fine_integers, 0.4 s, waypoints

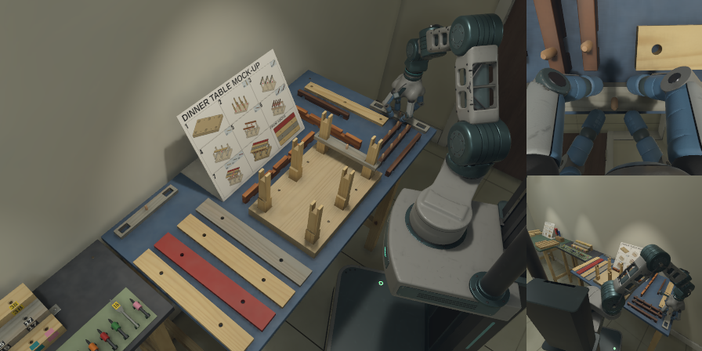R 153 -526 847, 0 0 -100, 33 -94 0, 42, tips 0 -30 158, 32 0 157, 0 31 158, -29 0 158. Base. Camera 342 727 1881, 16 -63 -76, -97 -24 0
15285,-52551,84710,30960,5289,75,4205,0,-3039,15800,3233,0,15737,0,3066,15779,-2905,0,15828,0,0,0

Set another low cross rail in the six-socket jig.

15373,-52530,84808,30955,5312,96,2316,0,-2037,15459,2088,0,15384,0,1669,15305,-1486,0,15277,-1,3,-1
